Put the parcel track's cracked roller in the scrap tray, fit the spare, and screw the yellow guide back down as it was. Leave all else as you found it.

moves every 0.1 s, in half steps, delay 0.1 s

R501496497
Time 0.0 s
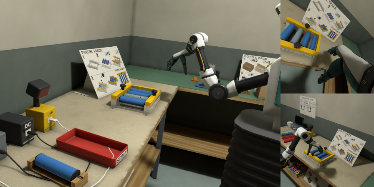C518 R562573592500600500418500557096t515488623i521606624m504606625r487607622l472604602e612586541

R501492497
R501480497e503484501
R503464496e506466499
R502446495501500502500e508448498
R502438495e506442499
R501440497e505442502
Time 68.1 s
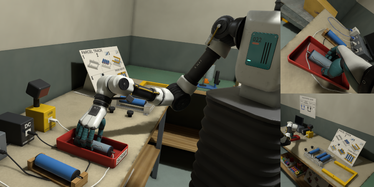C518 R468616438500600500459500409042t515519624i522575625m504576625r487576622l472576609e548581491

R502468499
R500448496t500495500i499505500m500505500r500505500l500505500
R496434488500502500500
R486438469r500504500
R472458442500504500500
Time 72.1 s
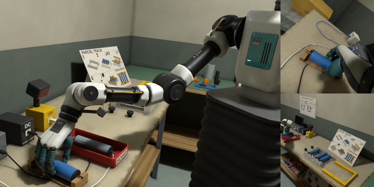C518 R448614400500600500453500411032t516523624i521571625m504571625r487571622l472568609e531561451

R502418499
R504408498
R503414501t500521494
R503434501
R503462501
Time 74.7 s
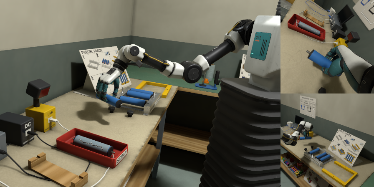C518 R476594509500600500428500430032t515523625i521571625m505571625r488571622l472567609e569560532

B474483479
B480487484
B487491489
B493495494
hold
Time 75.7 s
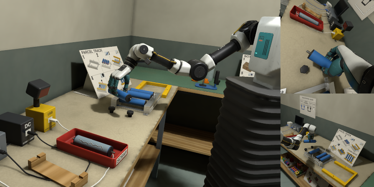C518 R484594527500600500425500434032t515523625i521571625m505571625r488571622l472567609e578560545

hold
hold
R505496502
R515496519498492501500
R528496544498484501500
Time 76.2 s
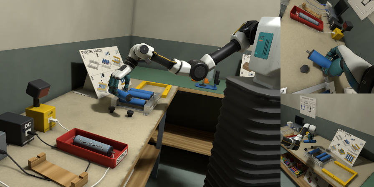C518 R485594527500600499426500433032t515523625i521571625m505571625r488571622l472567609e579561546

R545496576496472502500
R557496594495466503500
R562496610493460504500
R563496611493460504500
R565496610493458504500
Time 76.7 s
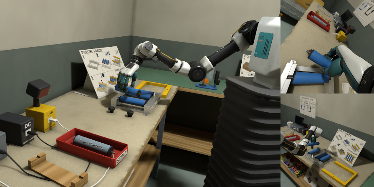C518 R495594547498600496444496418032t515523625i521571625m505571625r488571622l472567609e583565563

R563498607493458504500
R553514587494460501500t501521494
R537534562494466501500
R520550530496478500500
R508548511498488501500
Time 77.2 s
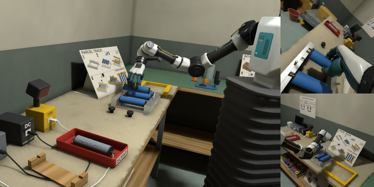C518 R506599568498599490472490405032t516523624i521571625m505571625r488571622l472567609e589563586

R504530498
hold
hold
hold
hold
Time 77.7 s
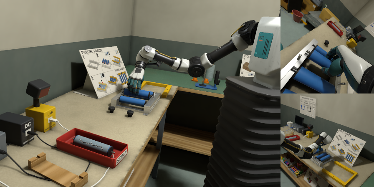C518 R507605568498599490475490404032t516523624i521571625m505571625r488571622l472567609e589563585

hold
R501508502500504500500
R502520504500508500500
R504528503
R503524501
R504520498501500502500
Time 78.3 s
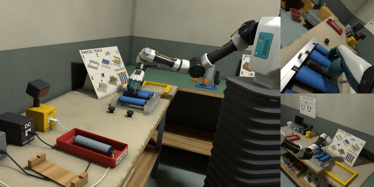C518 R507608569498599490471490405032t516523624i521571625m505571625r488571622l472567609e590564585

R503518496t501516496i500491498m500494498
R503510496t500505499i500497499m500498499r500499500
Rt500499500i500501500m500501500r500501500l500501500
Rt500497500i500503500m500503500r500504500l500504500
Rt500496500i500504500m500505500r500505500l500505500
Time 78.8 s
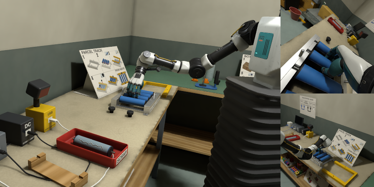C518 R506612569497599490471490405034t516522625i521571625m505571625r488571622l472567609e590565584

hold
Ri500501500m500502500
hold
hold
Rt500499500
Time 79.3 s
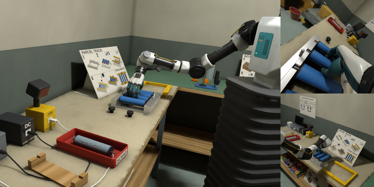C518 R506612569497599490471490405041t516519625i521575625m505576625r488576622l473572609e590565584

R502486499
R502470499
R502448499t500499500l500505500
R504434498t499500500l500506500
R504432498
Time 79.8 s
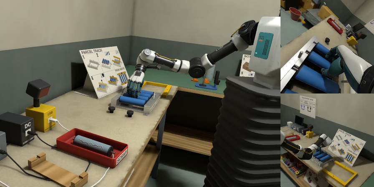C518 R506608569497599490471490405042t516518625i521575625m505576625r488576622l473572609e590564585

R504442498
R502460499m499500500
R502478499
hold
hold
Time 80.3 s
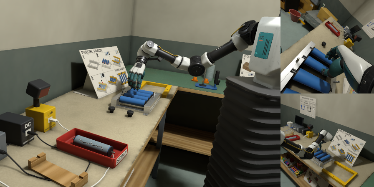C518 R506597569497599490471490405042t515518625i521575625m504576625r488576622l473577609e589562588

hold
B502498501
B506494504
B509490506
B507492505
hold
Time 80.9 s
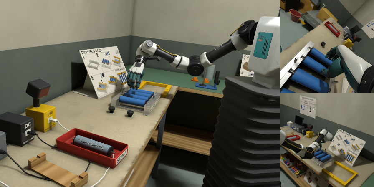C518 R503597569497599490473490404042t515518625i521575625m504576625r488576622l473577609e585562590

hold
hold
hold
hold
hold
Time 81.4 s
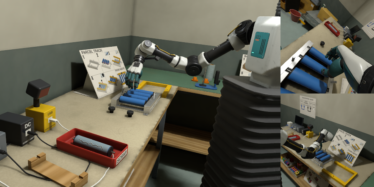C518 R503597569497599490473490404042t515518625i521575625m504576625r488576622l473577609e585562589

hold
hold
hold
hold
hold
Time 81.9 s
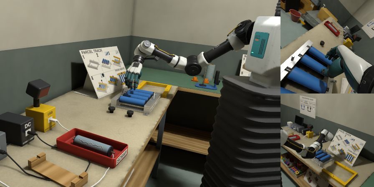C518 R502597569498599490473490404042t515518625i521575625m504576625r488576622l473577609e585562589

R505496518500508500500t500494500i500507500m500506500r500506500l500506500
R506496537501516497500
R511496564501528497500l500505500
R515496580501534497500
R518498594503538496500
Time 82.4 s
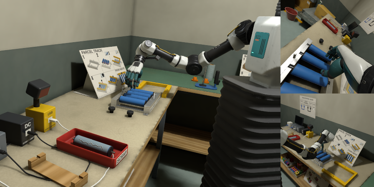C518 R503597575498600490464490407053t515513625i521581625m504581625r488581622l473583609e588562595

R519496601503536496500
R519496605503534496500
R519496612504532498500
R519496617504532498500
R520496619504530498500
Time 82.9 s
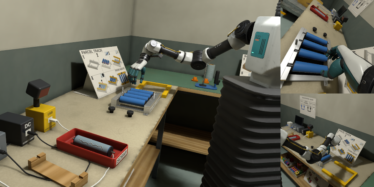C518 R507597600498600493439493421054t515512625i521582625m504581625r488582622l473584609e599556612

R520496619503530496500
R520498619503530496500
R521496620504532498500
R521496620505532497500
R521496618505532497500
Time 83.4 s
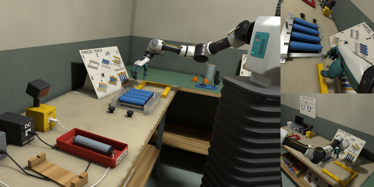C518 R511597632499600496419497441054t515512625i521582625m504581625r488582622l473584609e604544623

R520496614504532498500
R517496597504534498500
R514498574504536498500
R510506545504538498500
R507518521502540499500
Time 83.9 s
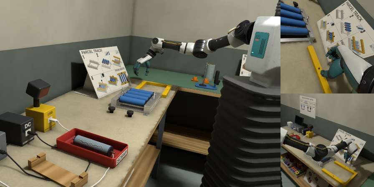C518 R514597656500600498406500466054t515512625i521582625m504581625r488582622l473584609e604540625

R505526504503542501500
R504532498503544501500
R503534496503542501500
R502536495500542500500
R502534495502540499500
